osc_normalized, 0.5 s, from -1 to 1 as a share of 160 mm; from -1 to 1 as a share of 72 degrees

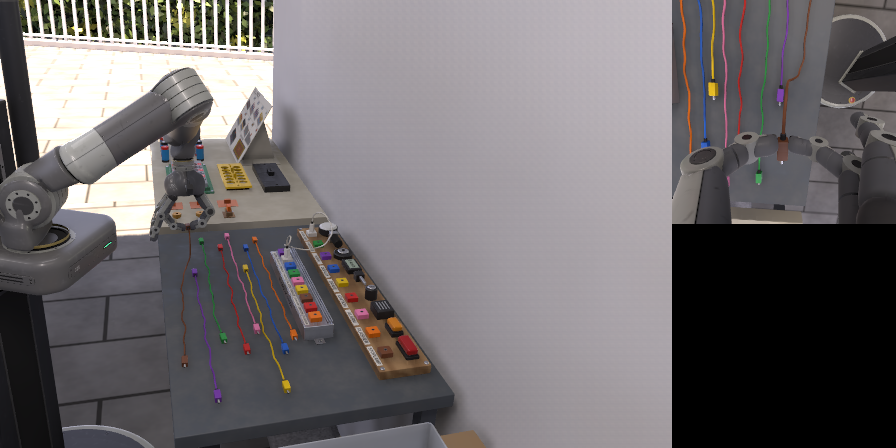R 223 419 124, 7 -11 -99, -87 -49 -1, 9, tips 0 -18 157, 30 95 176, 0 14 160, -30 94 176. Base. Camera 910 -1108 863, -15 91 -39, 98 19 6

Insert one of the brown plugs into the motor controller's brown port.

[0.606, -0.548, 0.149, -0.169, -0.120, 0.140, 1.00, 0.000, 0.000, 0.000, 0.000, 0.000, 0.000, 0.000, 0.000, 0.000, 0.000, 0.000, 0.000, 0.000, 0.000, 0.000]
